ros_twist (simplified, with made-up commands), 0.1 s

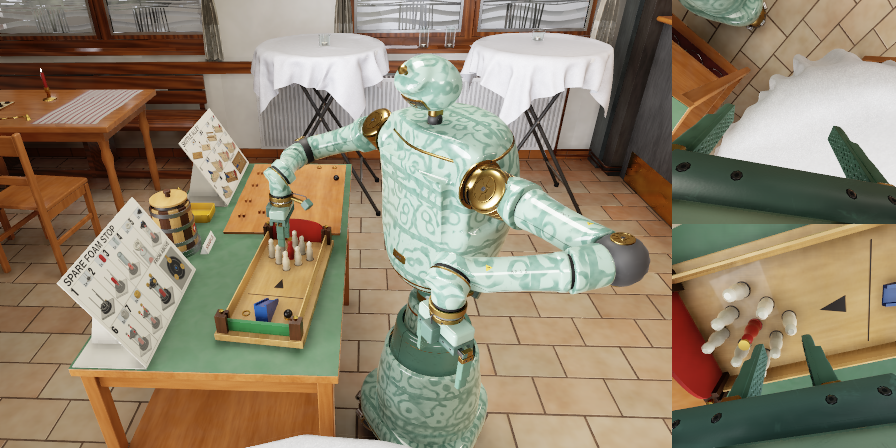R 396 -261 130, 2 0 -100, 60 80 1, 42. L 337 422 199, 0 0 -100, 0 100 0, 110. Base. Camera 843 975 942, -39 -77 -51, -89 46 -2

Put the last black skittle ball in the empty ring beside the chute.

right_twist: {linear: {x: -0.115, y: -0.212, z: 0.017}, angular: {x: 0.00, y: 0.00, z: 0.00}}
right_gripper: {position: 0.042}
left_twist: {linear: {x: 0.000, y: 0.000, z: 0.000}, angular: {x: 0.00, y: 0.00, z: 0.00}}
left_gripper: {position: 0.110}
cmd_vel: {linear: {x: 0.000, y: 0.000}, angular: {z: 0.00}}
